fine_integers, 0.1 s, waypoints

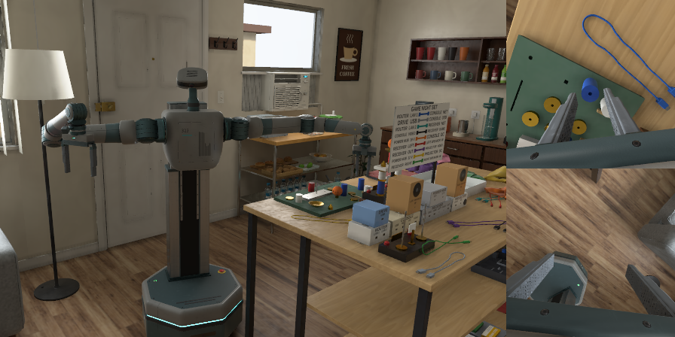R 284 -543 234, 0 -1 -100, -63 -78 0, 128. L 204 948 110, 0 0 -100, 56 83 0, 48. Base. Camera 2195 -449 712, -91 33 -24, 34 94 3
28431,-54270,23420,29567,-10471,48,12800,20437,94806,11001,9205,30024,61,4769,0,0,0

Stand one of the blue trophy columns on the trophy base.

28421,-54318,23400,29655,-10406,-14,12800,20458,94722,7911,9207,30020,60,4768,9,2,-3
